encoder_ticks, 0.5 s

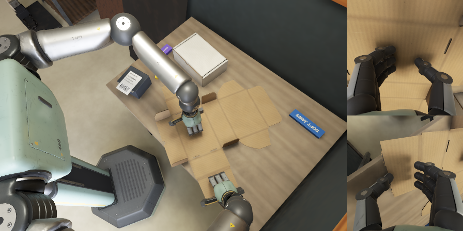R joints 90 52 -120 85 -46 23 37, 546 -289 33, 0 41 -91, 0 91 41, 42, tips 0 -34 146, 23 26 146, 0 26 146, -23 26 146. L joints 87 3 -114 73 -66 4 72, 541 -2 21, 0 0 -100, -1 100 0, 38, tips 0 29 145, 23 -27 147, 0 -27 146, -23 -26 146. Torso joints 780. Base. Camera 440 -351 967, 4 41 -91, 94 -33 -11
3074,2638,679,3012,1526,2305,2464,42,0,-34,146,23,26,146,0,26,146,-23,26,146,3037,2086,749,2881,1299,2092,2864,38,0,29,145,23,-27,147,0,-27,146,-23,-26,146,780,0,0,2048

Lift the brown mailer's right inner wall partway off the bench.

3114,2646,701,3054,1483,2305,2489,29,0,-22,144,23,26,146,0,26,146,-23,26,146,3021,2082,737,2867,1314,2084,2856,35,0,23,144,23,-25,148,0,-30,147,-23,-29,147,779,0,0,2048
